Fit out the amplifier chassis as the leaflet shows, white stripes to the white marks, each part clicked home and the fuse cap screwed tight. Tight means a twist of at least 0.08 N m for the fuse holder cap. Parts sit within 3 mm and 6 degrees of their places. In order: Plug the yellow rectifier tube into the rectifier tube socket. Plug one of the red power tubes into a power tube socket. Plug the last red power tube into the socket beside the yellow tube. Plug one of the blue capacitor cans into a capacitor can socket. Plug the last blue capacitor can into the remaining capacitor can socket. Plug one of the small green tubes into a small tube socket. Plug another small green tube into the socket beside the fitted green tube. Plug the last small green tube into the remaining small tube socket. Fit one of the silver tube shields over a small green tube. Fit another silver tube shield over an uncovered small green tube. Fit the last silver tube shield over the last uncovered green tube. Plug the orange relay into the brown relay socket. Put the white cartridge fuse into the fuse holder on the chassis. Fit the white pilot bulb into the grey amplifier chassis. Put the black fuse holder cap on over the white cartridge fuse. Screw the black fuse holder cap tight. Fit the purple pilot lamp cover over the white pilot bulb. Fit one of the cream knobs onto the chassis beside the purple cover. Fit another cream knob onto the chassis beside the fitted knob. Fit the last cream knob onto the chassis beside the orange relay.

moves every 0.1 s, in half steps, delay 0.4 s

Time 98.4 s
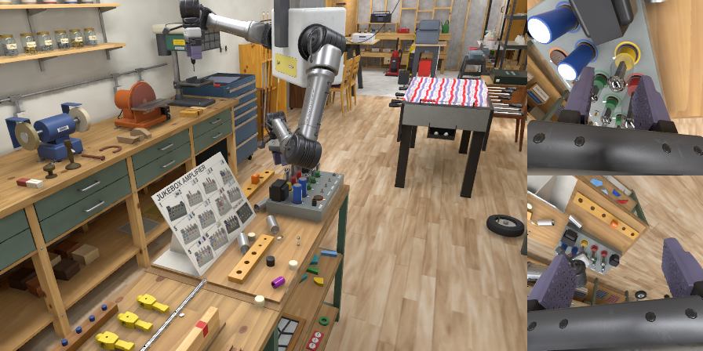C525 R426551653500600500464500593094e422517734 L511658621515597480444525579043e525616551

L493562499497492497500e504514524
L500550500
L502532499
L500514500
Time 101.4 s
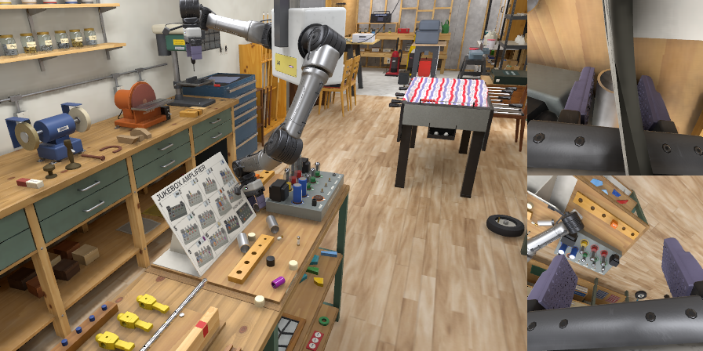C525 R426551653500600500464500593094e422517734 L488698604532591473430542558043e513615558

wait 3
L497484503
L497470512
L502458543
L510460577
L515486603
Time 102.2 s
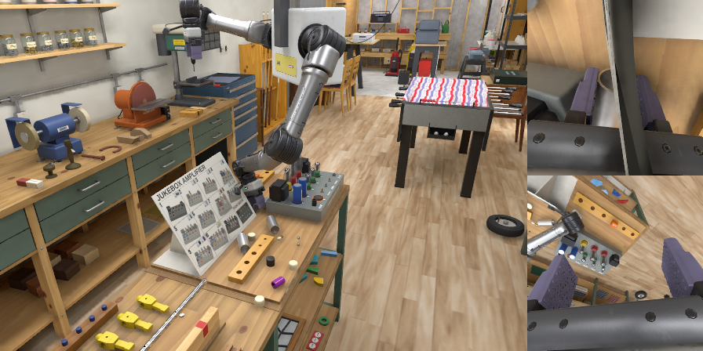C525 R426551653500600500464500593094e422517734 L488698604532591473430542558036e513615558

L513514602e487522583
L509532570e491516568
L504534533
L502524505
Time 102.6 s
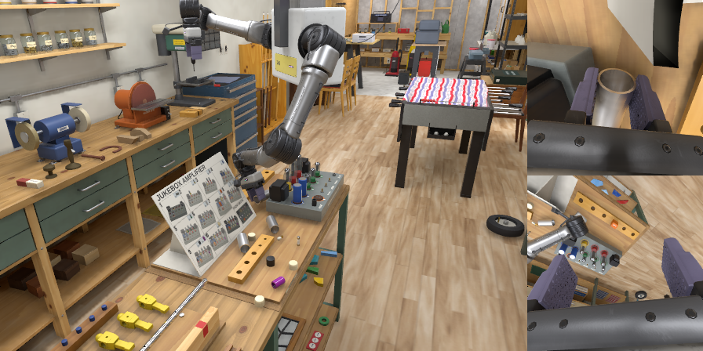C525 R426551653500600500464500593094e422517734 L488691612532591473430542558036e511615561

hold
hold
hold
hold
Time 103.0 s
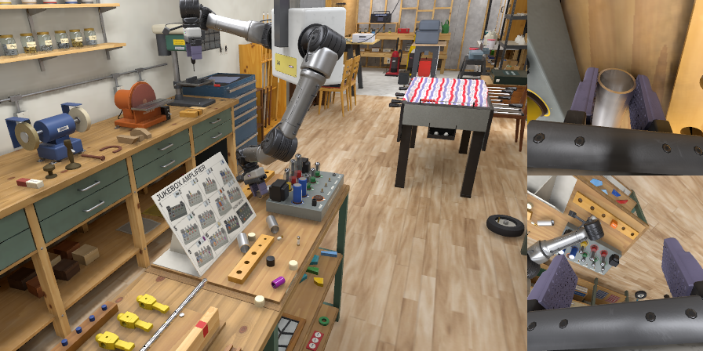C525 R426551653500600500464500593094e422517734 L490695627532590472431543558036e510619574

L498504501
L498506501
L500508500
L500508500
hold
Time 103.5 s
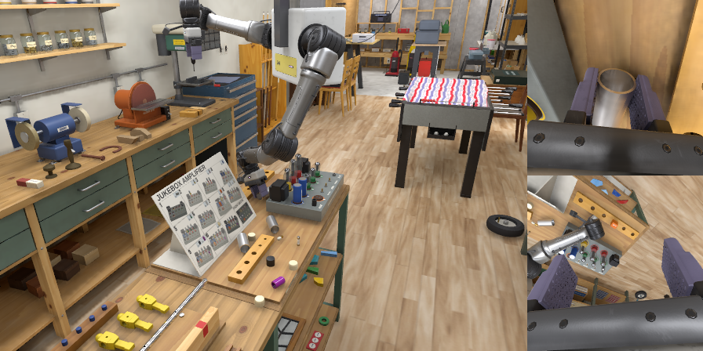C525 R426551653500600500464500593094e422517734 L491697627532591473430542558036e510619575

hold
L500500500500500500512
hold
hold
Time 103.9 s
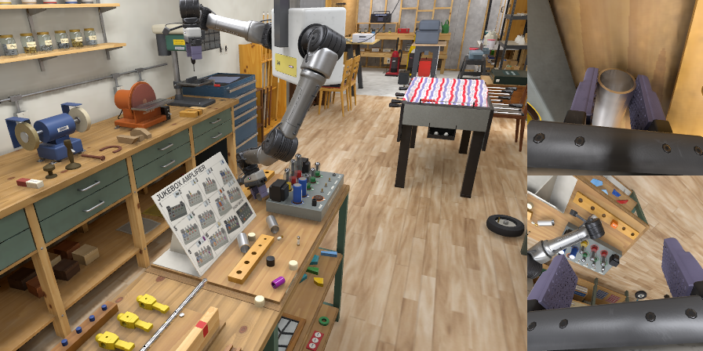C525 R426551653500600500464500593094e422517734 L490698627532591473430542558036e510619576

hold
hold
hold
L499498503
L495488504
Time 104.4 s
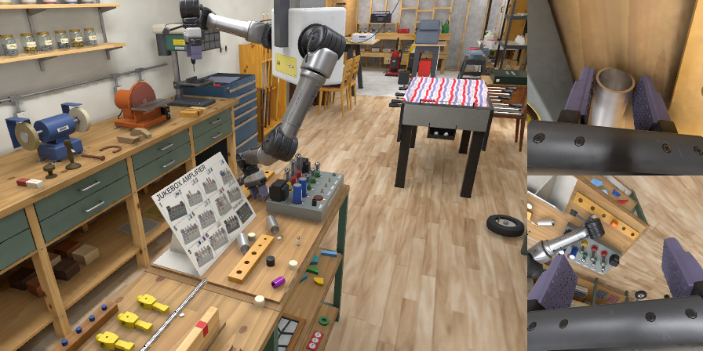C525 R426551653500600500464500593094e422517734 L490698627532591473431543558048e510619576

L489472509
L483458512
L482452514500504500500
L485454511503522503500
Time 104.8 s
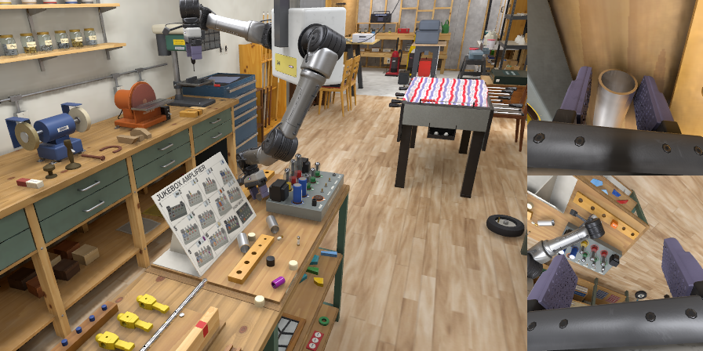C525 R426551653500600500464500593094e422517734 L490698627532591472431543558048e510619576

L489460505504544505500e471480484
L493462499505562506500e465474481
L493462499507574506500e463472477
L495462498509578505500e464470474
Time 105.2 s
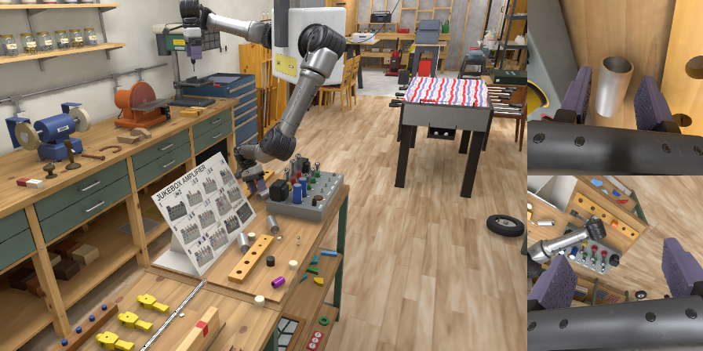C525 R426551653500600500464500593094e422517734 L488690630532591472431542559048e508618575

L497462497509578505500e462466473
L497462499511578504500e461462471
L498462501512578501500e461458471
L498462501511578500500e461456471
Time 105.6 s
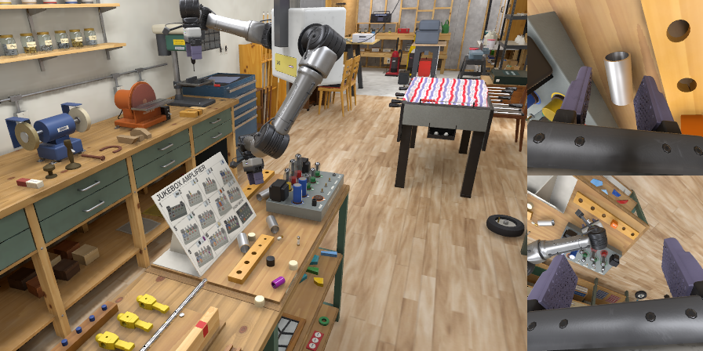C525 R426551653500600500464500593094e422517734 L486682630515593467459537583048e501614571

L501462502511578500500e461452471
L506466499510578498500e463452471
L514470496511578495500e465450472
L517492494510578493500e472456475
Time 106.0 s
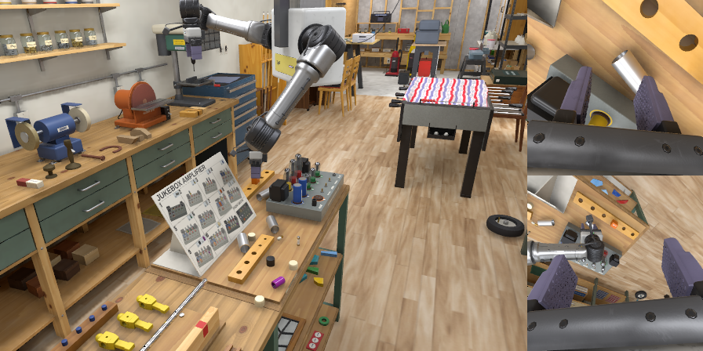C525 R426551653500600500464500593094e422517734 L485674630494596471509529595048e494606566

L517514494510578493500e483466481
L516532497507578492500e502488479
L513536499507578490500e522508475
L509540500504580489500e531520475
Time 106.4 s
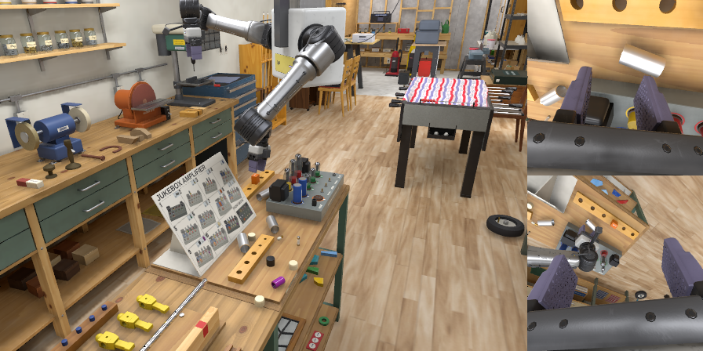C525 R426551653500600500464500593094e422517734 L487666630483598488566521573048e484594558

L507540501504580489500e526516484
L505540502504580489500e516512493
L504538500501580488500e509510500
L504536498500578489500e500508511
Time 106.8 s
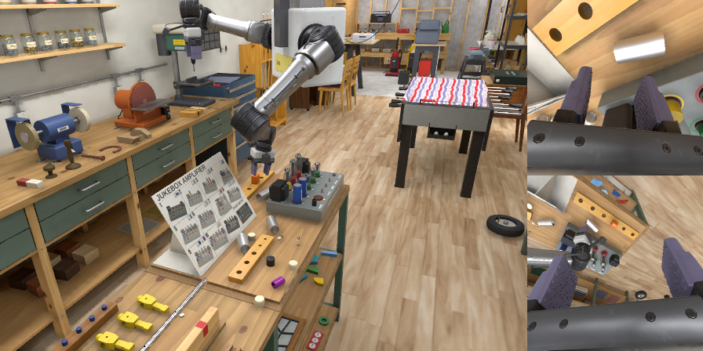C525 R426551653500600500464500593094e422517734 L490672629485599501593514533048e485593555

L503534501498574490500e498510516
L503528501499560492500e504512514
L504520498498542495500e509514509
L501510497499524498500e506508504
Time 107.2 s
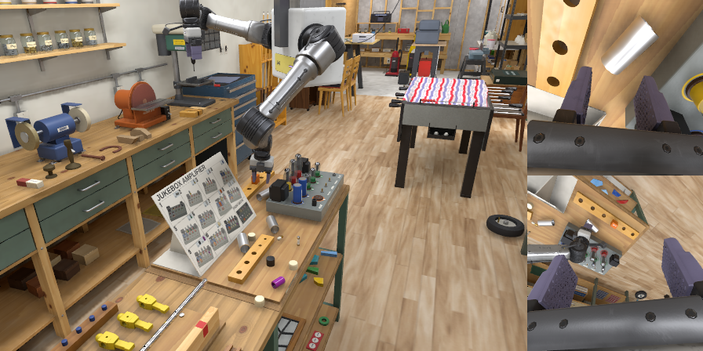C525 R426551653500600500464500593094e422517734 L491680629496600509597506478048e489596553

hold
L500500500
hold
L501502502501500497500
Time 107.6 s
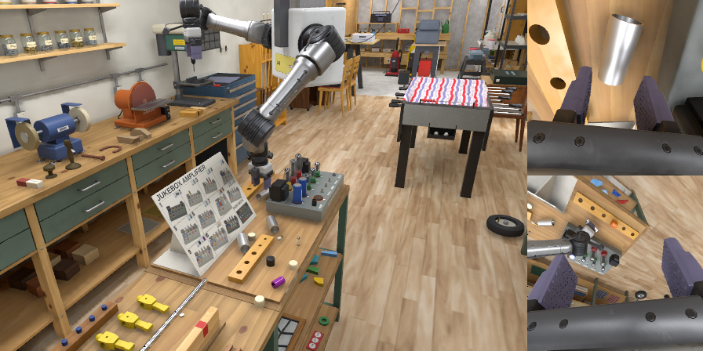C525 R426551653500600500464500593094e422517734 L492686629505600507578500437048e490598556

L506510508510500489500
L511522515520500482500
L509538511519498485500
L505550506513498490500
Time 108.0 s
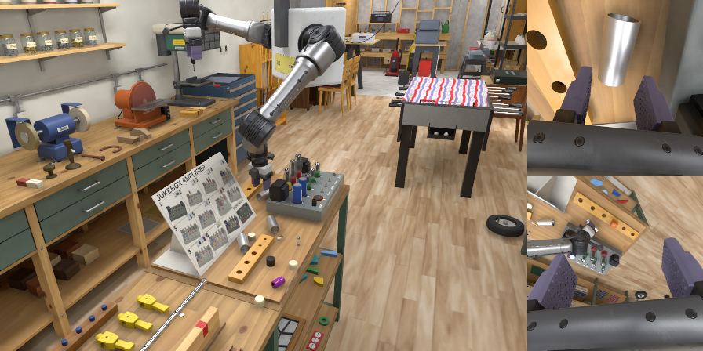C525 R426551653500600500464500593094e422517734 L492687629506600507576500435048e490598556

L501552502
L500546500
L500528500
hold
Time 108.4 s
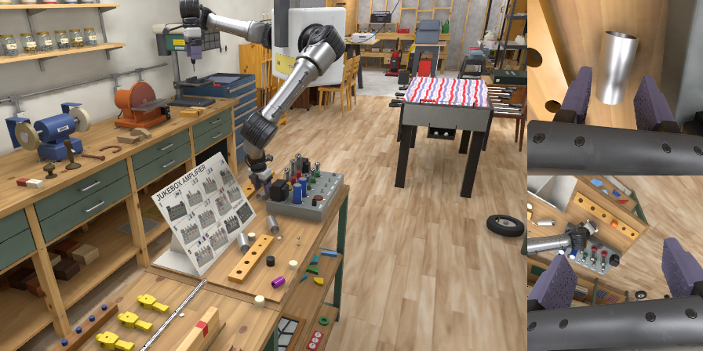C525 R426551653500600500464500593094e422517734 L493692631515597518577500436048e492600556

hold
L499498498500500500460
L500500500500500500460
L500500500500500500460
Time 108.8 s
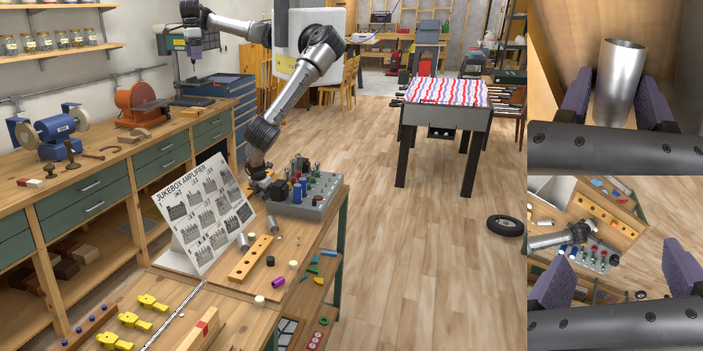C525 R426551653500600500464500593094e422517734 L493700632517597519577500436048e494604560

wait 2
L500500500500500500460
hold
L500500500
hold
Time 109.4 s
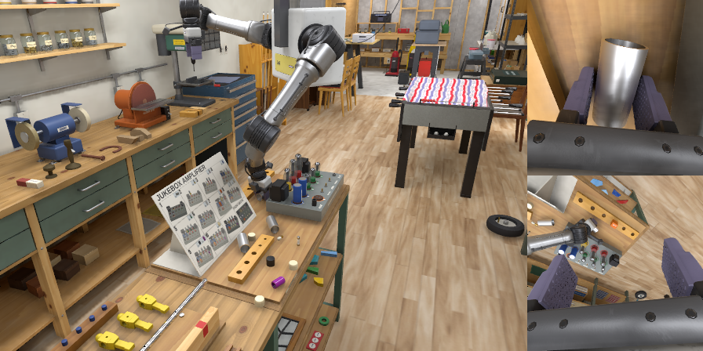C525 R426551653500600500464500593094e422517734 L493700632517597520577500436040e494604560

hold
Le513508494
Le538524487
Le563538485
Le573544487
Le574542493
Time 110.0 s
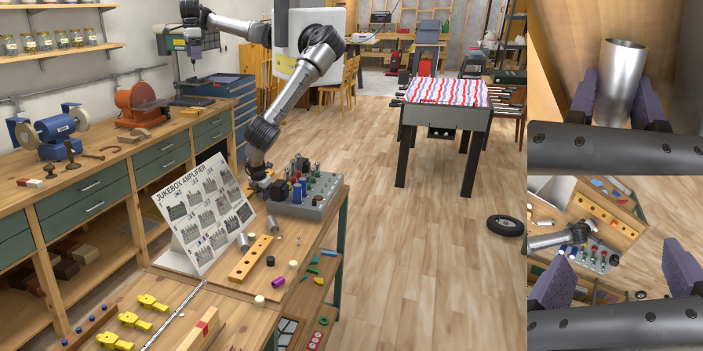C525 R426551653500600500464500593094e422517734 L493700632517597520577500436037e495604559

Le572540500
Le574538509
Le575538515
Le573536520
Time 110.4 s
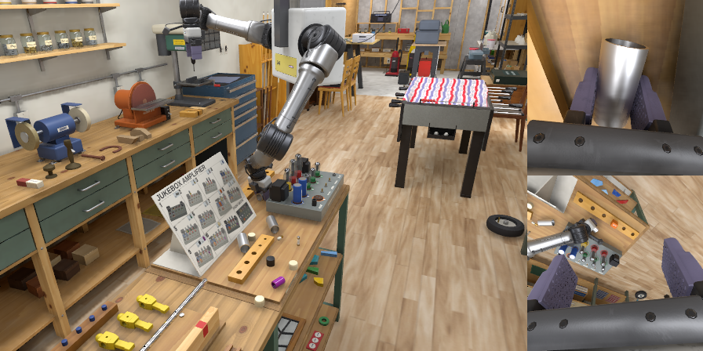C525 R426551653500600500464500593094e422517734 L493700631517597519577499436037e505610557

Le571532525
L499500503e569530533
Le567528538
Le565526543
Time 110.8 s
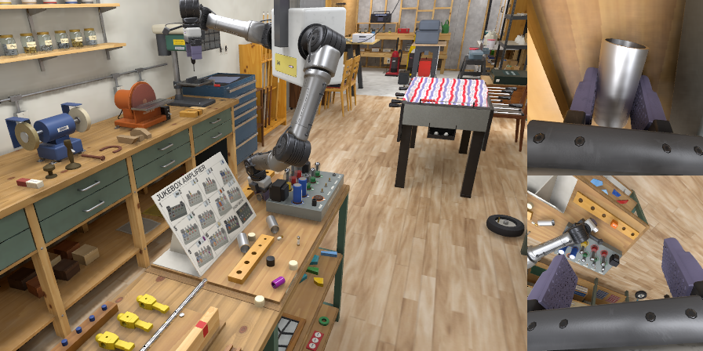C525 R426551653500600500464500593094e422517734 L493700631517597520577499436037e520618558

Le563522548
Le560520552
Le557518558
Le555514563
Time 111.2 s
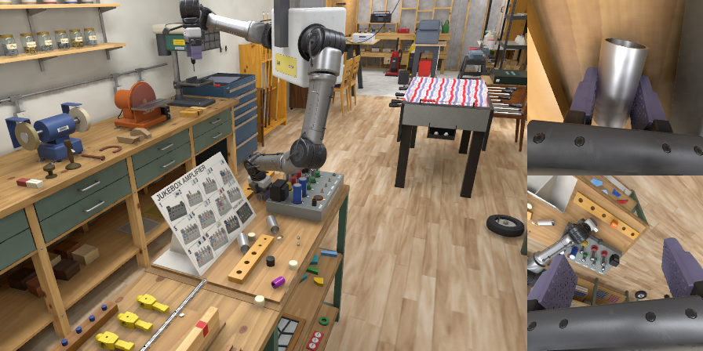C525 R426551653500600500464500593094e422517734 L493700632517597520577500436037e537626567

Le550510568
Le545506572
Le541504576
Le535500579
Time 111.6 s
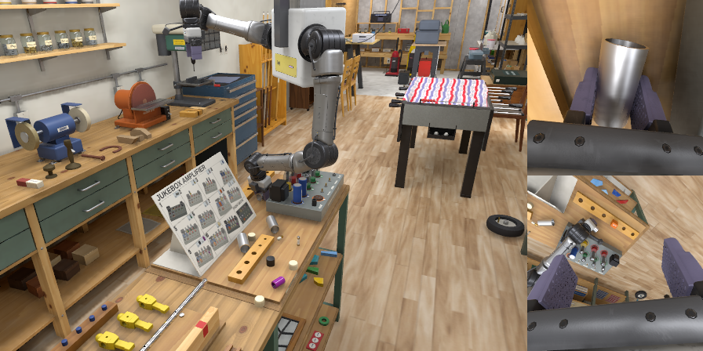C525 R426551653500600500464500593094e422517734 L493700632517597520577500436037e546629575

Le530496583
Le522492584
L498496501e519490577
L500480500497500503500e517492547
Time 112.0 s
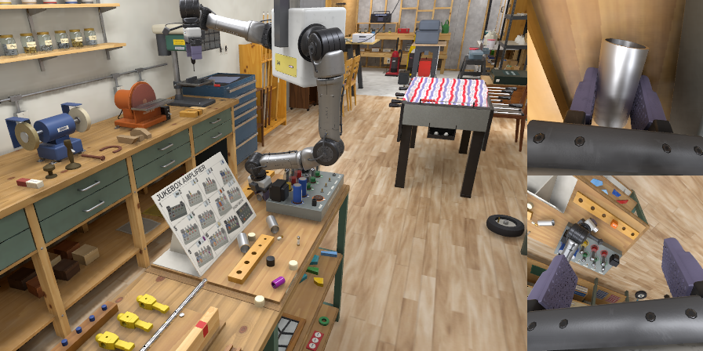C525 R426551653500600500464500593094e422517734 L493700631517597520577500436037e558630594

L497456499493502508500e523494518
L497422497484504514500e535494504
L498394495476506520500e545494502
L506374489469506525500e553490496
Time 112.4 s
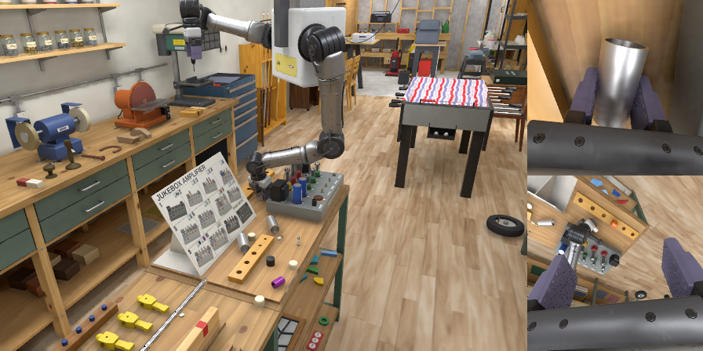C525 R426551653500600500464500593094e422517734 L493699631516597519577500436037e562629608

L517368479468506527500e558488487
L534370469469506529500e566486475
L555384456469506529500e580482458
L579406441467506530500e600468435
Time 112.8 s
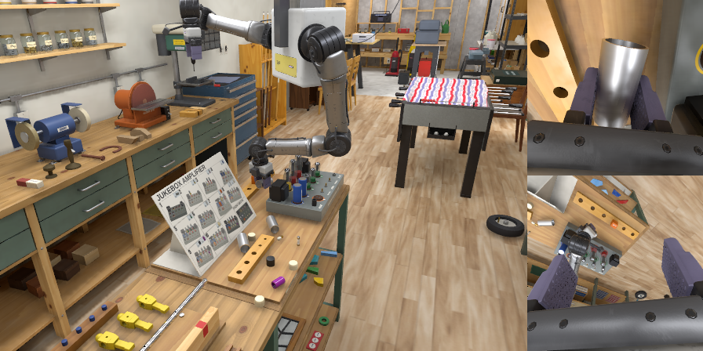C525 R426551653500600500464500593094e422517734 L493682630506600507575500434037e568628609

L595434429467508530500e618450412
L608466423467508530500
L613488425470508531500
L623502441471506533500e608400379
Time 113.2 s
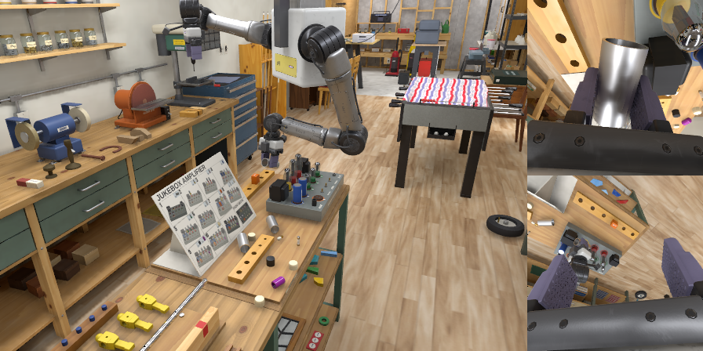C525 R426551653500600500464500593094e422517734 L501657623485598485572500431037e582625604

L624508469471506533500e586402409
L616512518470508531500
L595510569470508531500
L565508611471506533500
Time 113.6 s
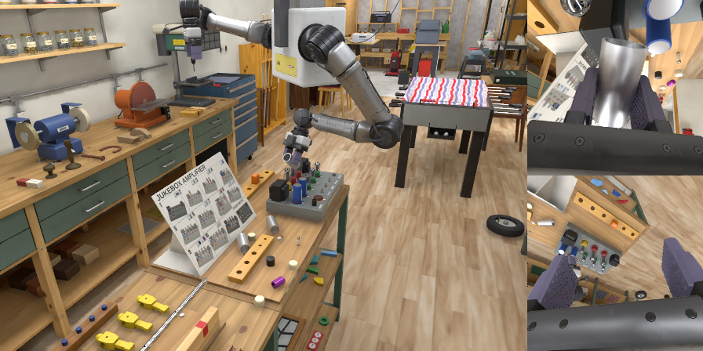C525 R426551653500600500464500593094e422517734 L524650608464587466568500427037e607611583

L540504629473506534500
L522504637473508534500e482532611
L517506635473508534500e468536609
L514510630475506533500e457536609
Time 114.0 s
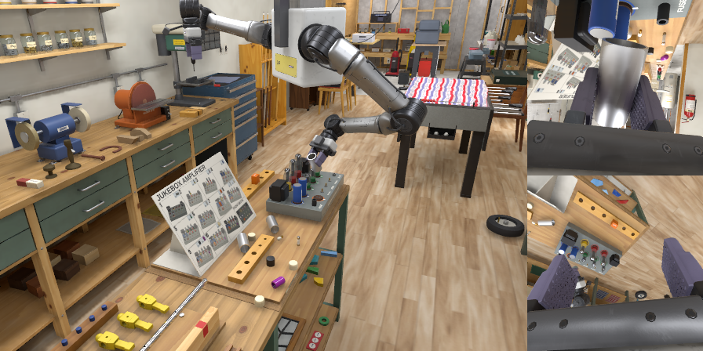C525 R426551653500600500464500593094e422517734 L546652614444567451565499424037e621596576

L512514611479506527500e455526601
L507518574485504520500e464514577
L505518540490502511500e476508548
L501514513e487506521
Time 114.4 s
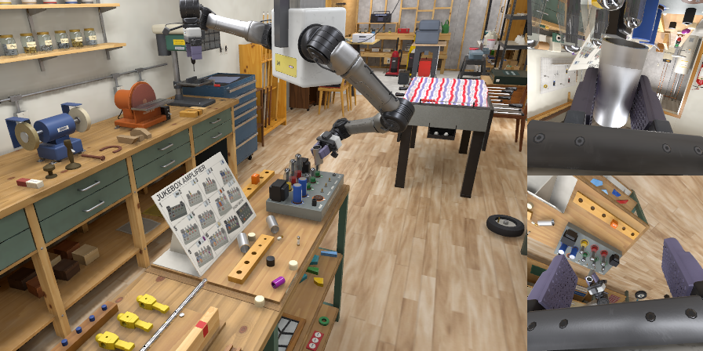C525 R426551653500600500464500593094e422517734 L551653642428541444561500421037e619601598

L499506503498500501500
hold
hold
L502504499
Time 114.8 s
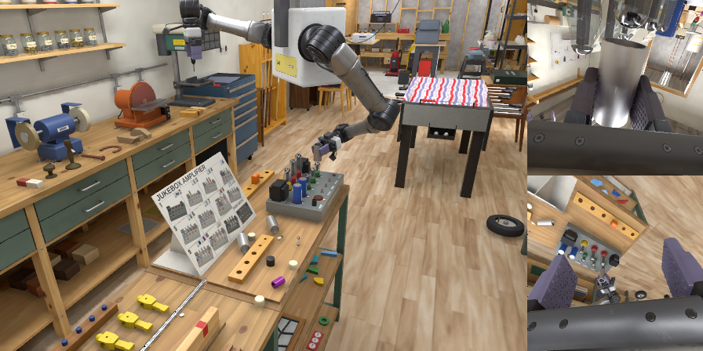C525 R426551653500600500464500593094e422517734 L553657656422526443559499419037e612604615

L502510499
L502522499
L500532500
L500538500
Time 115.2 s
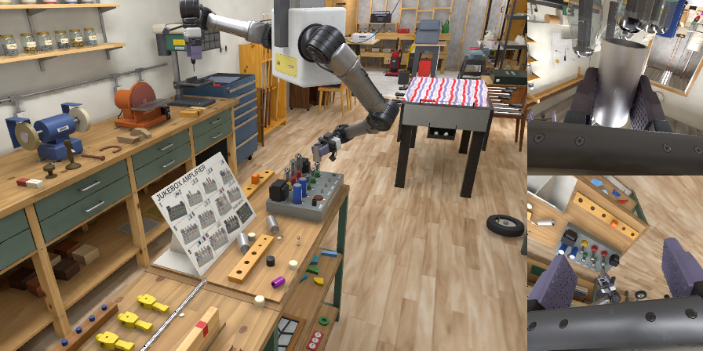C525 R426551653500600500464500593094e422517734 L553657656422525443559499419037e611605616

L500538500
L500538500
L500538500500500500500
L500538500
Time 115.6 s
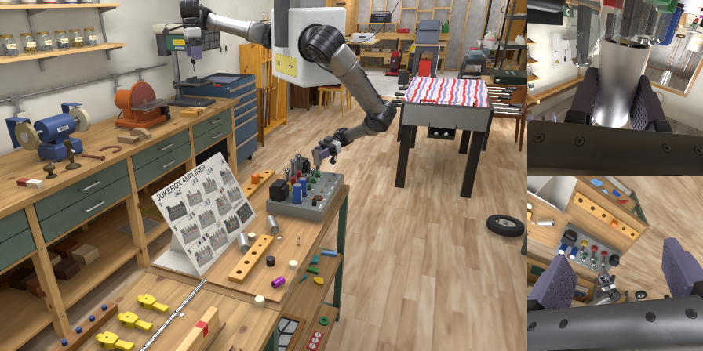C525 R426551653500600500464500593094e422517734 L553662656422525443559499419037e609606617

L500534500
L500522500
hold
hold
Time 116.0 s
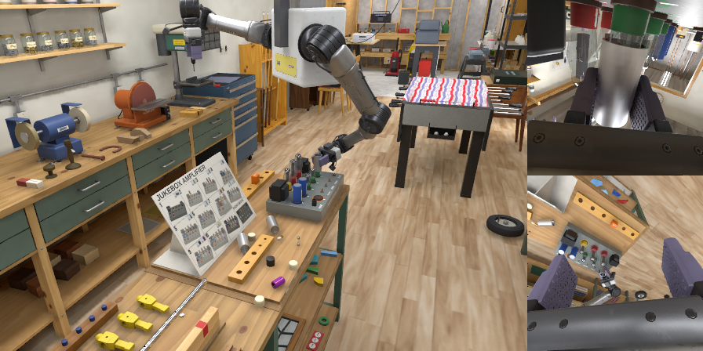C525 R426551653500600500464500593094e422517734 L553670656422525443559499419037e605609619

hold
L500502500
L500504500
L500506500
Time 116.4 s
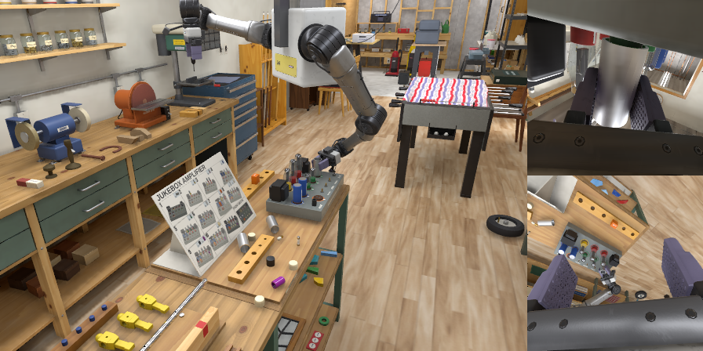C525 R426551653500600500464500593094e422517734 L553674656422525443559499419037e602610621

L500506500
L500508500
L500510500
L499512498
L499512498
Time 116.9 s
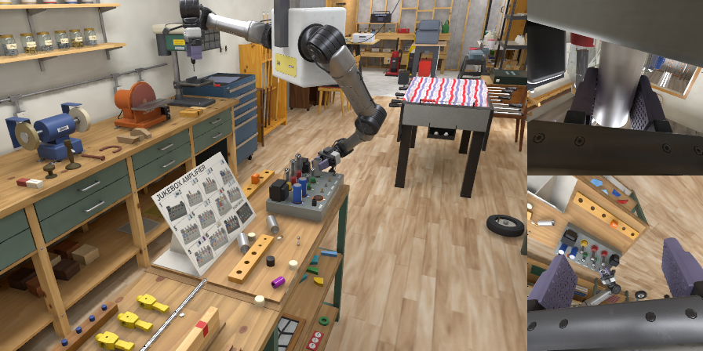C525 R426551653500600500464500593094e422517734 L553675656422525443559500419037e601610622

L499514498
hold
L497514499
L497512499
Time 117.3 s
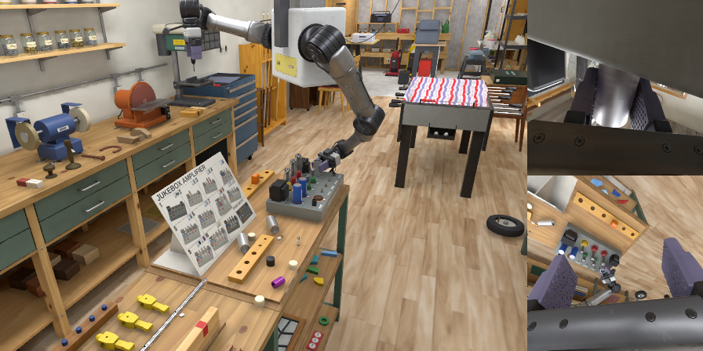C525 R426551653500600500464500593094e422517734 L553676656422525442559500419037e599611623

L497508499
L499502498
hold
hold
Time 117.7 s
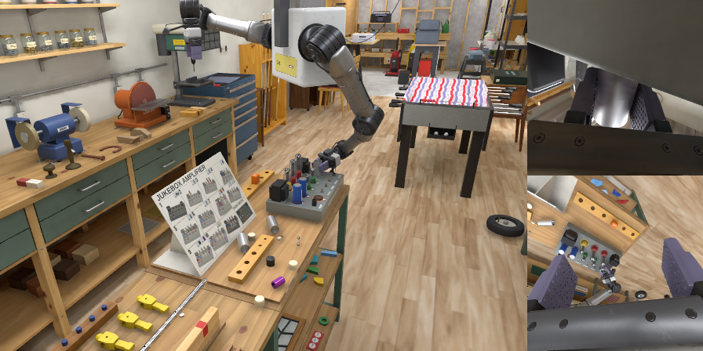C525 R426551653500600500464500593094e422517734 L553676656422524442559500420037e599611623

hold
hold
L500498500
L500496500
hold
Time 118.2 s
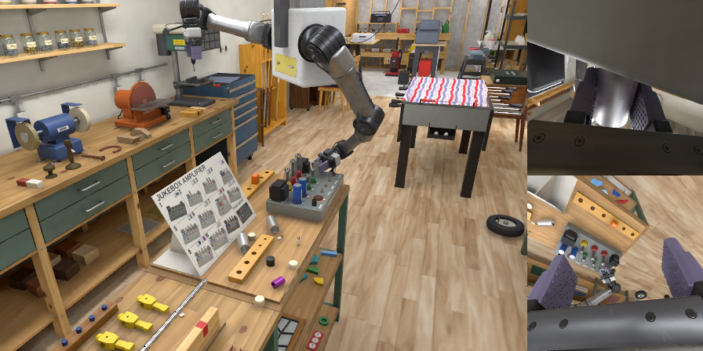C525 R426551653500600500464500593094e422517734 L553676656422525442559500420037e600611622

hold
L500496500500500500514
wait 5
L502498499
L502486499
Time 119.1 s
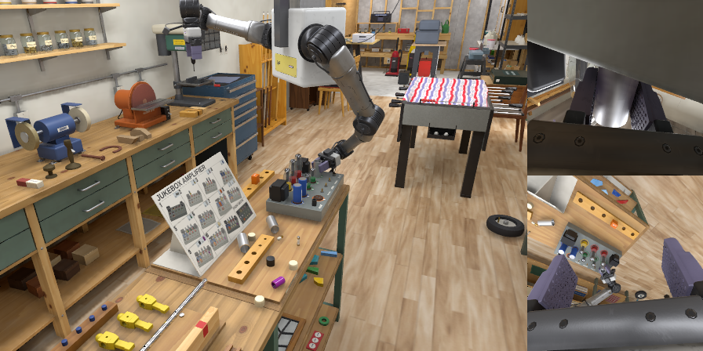C525 R426551653500600500464500593094e422517734 L553676656422524442559500419042e600611622

L500470500
L500454500
L500444500500500500503
L501438497503496497500
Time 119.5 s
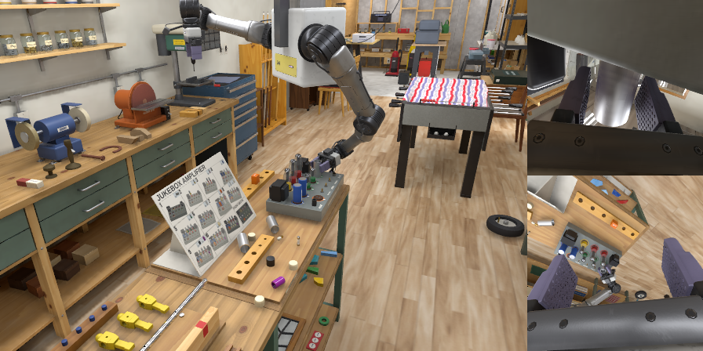C525 R426551653500600500464500593094e422517734 L553676656422525442559500419051e600611622

L495438489507490492500
L479442459514482483500
L463450422520474476500
L451468395527468473500
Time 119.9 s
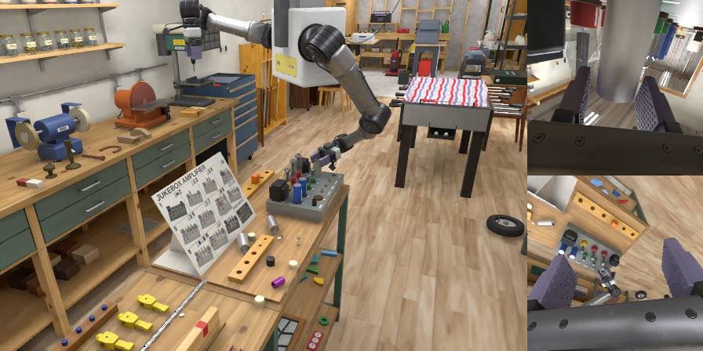C525 R426551653500600500464500593094e422517734 L553667656422525443559500419051e606608619

L445488387530466474500
L441504384532466475500e508500468
L441512384533466476500e497510473
L441516384534466478500e486520478
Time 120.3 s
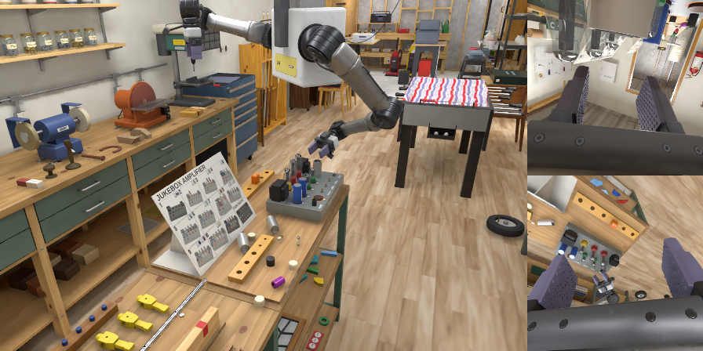C525 R426551653500600500464500593094e422517734 L549655648433539437568500427054e616601613

L440518386537466479500e474528481
L440520386538464483500e462538480
L439520387539464485500
L442520390540466487500
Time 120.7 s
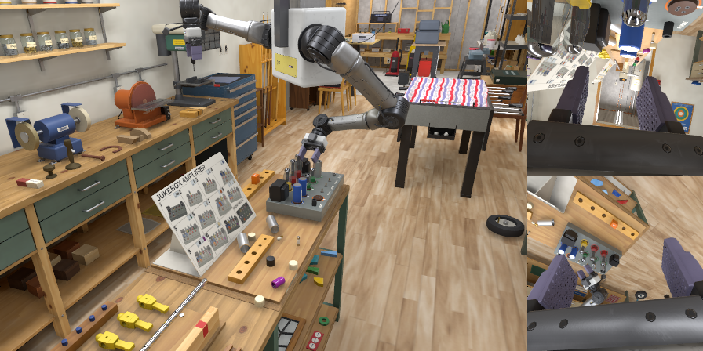C525 R426551653500600500464500593094e422517734 L538655624459565436584500446054e618600606

L440522391542466490500
L440528395541466493500
L439538398541466495500
L442552403543466498500
